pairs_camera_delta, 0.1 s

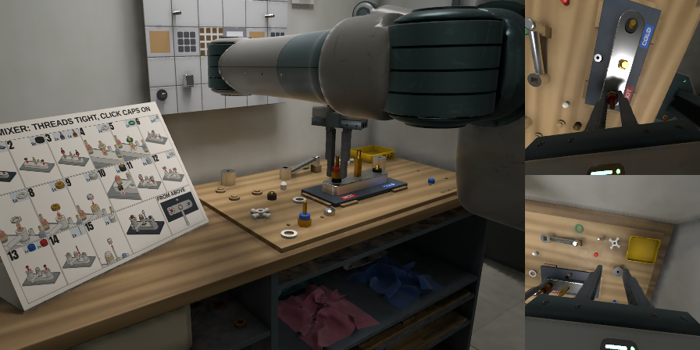R 303 -214 1340, 0 96 29, 82 -17 55, 49. L 189 -7 1117, 1 96 29, 84 15 -51, 24. Base. Camera 398, 0 -96 -29

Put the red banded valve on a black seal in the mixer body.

R: position x=+0 y=+0 z=+0 | L: position x=+0 y=+2 z=+1 rotation rx=-0.1 ry=+0.0 rz=+0.0 grip=+12 | base forward=+0 left=+0 turn_left=+0.0
